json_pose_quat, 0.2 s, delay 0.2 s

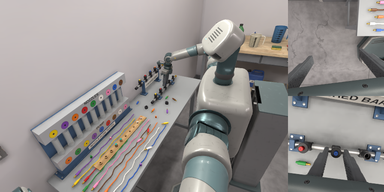R 496 -648 72, 14 -2 -99, -14 -99 0, 41. L 396 601 261, 0 0 -100, 0 -100 0, 128. Base. Camera 75 613 876, 38 -73 -57, -91 -40 -9
{"right": {"position": [0.496, -0.648, 0.072], "rotation": [0.006, 0.995, -0.070, 0.070], "gripper": 0.041}, "left": {"position": [0.396, 0.601, 0.261], "rotation": [0.000, 1.000, 0.001, 0.000], "gripper": 0.128}, "base": [0.000, 0.000, 0.000]}

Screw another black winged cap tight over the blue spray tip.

{"right": {"position": [0.496, -0.648, 0.070], "rotation": [0.005, 0.995, -0.070, 0.070], "gripper": 0.055}, "left": {"position": [0.397, 0.601, 0.261]}, "base": [0.000, 0.000, 0.001]}
